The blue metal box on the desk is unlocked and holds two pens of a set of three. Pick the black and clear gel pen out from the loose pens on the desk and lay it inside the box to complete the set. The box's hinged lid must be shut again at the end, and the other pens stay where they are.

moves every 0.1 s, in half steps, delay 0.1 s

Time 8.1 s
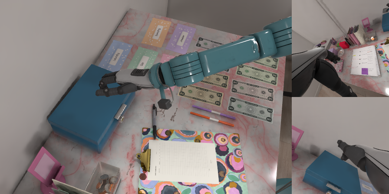C553 R487659365467594489415475546000t565595580i523581605m505606626e591620389 L586613286500600500590500544096t515512623i521394624m504394625e631588232

Re496524511 L497528499e494524496
Re496528511 L498532501e494526496
R500498500e494530512 L500534500e491528495
Re493532512 L500536500e491530495
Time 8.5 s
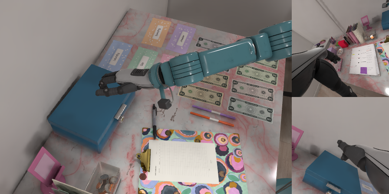C553 R487659365467594489415475546000t565595580i523581605m505606626e590625391 L585619286500600500590500544096t515512623i521394624m504394625e630594231

Re492532511 L500538500e490532494
Re491534509 L500540500e490532494
Re489534510 L500542500e490534494
Re489534510 L500546500e488536494
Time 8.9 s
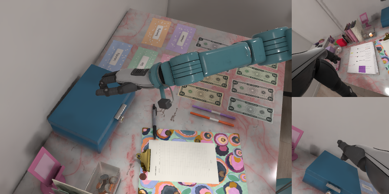C553 R487659365467594489415475546000t565595580i523581605m505606626e588633394 L585628286500600500590500544096t515512623i521394624m504394625e628601230

Re488534508 L499546498e488534493
Re486534509 L499546498e488534493
Re486534509 L500546500e488534493
Re486534507 L500546500e486534494
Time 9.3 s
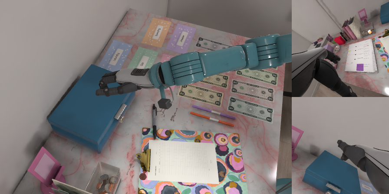C553 R487659365467594489415475546000t565595580i523581605m505606626e585640395 L585638286500600500590500544096t515512623i521394624m504394625e625608228

Re485534505 L500546500e486534494
Re485534505 L500546500e486534494
Re484532503 L500544500e484532494
Re482532504 L500542500e484532494
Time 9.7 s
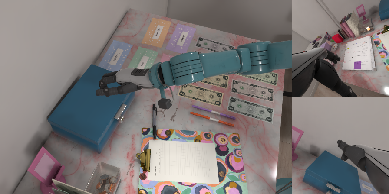C553 R487659365467594489415475546000t565595580i523581605m505606626e582647396 L585648286500600500590500544096t515512623i521394624m504394625e622615227

Re482532504 L500540500e482532495
Re481532502 L500538500e483532497
Re481530502 L500534500e483528497
R500500500e483526502 L501532502e483524497
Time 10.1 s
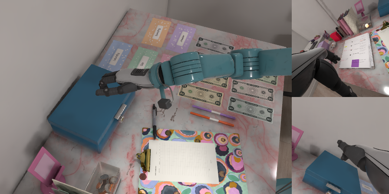C553 R487659365467594489415475546000t565595580i523581605m505606626e578654397 L585656286500600500590500544096t515512623i521394624m504394625e618622226

R500502500e485522501 L501528502e486522498
Re489518501 L500524500e490518498
Re491516500 L500522500e492516497
R500502500e491514500 L500520500e492512497
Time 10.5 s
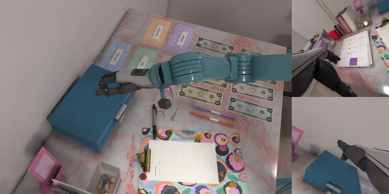C553 R487659365467594489415475546000t565595580i523581605m505606626e575658397 L585661286500600500590500544096t515512623i521394624m504394625e616626226

Re494512501 L500516500e493510499
L500510500e496506500
hold
L501502502
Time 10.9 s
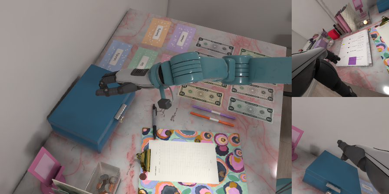C553 R487659365467594489415475546000t565595580i523581605m505606626e574659397 L585663286500600500590500544096t515512623i521394624m504394625e615627226

hold
hold
hold
hold
R479512508
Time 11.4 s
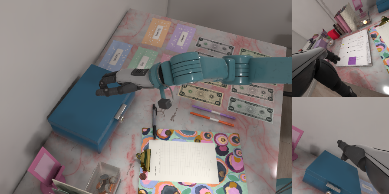C553 R487659365467594489415475546000t565595580i523581605m505606626e574659397 L585663286500600500590500544096t515512623i521394624m504394625e615627226

R458522518498500501500
R437532526496500502500
R424538532495500504500
R414542534495500504500
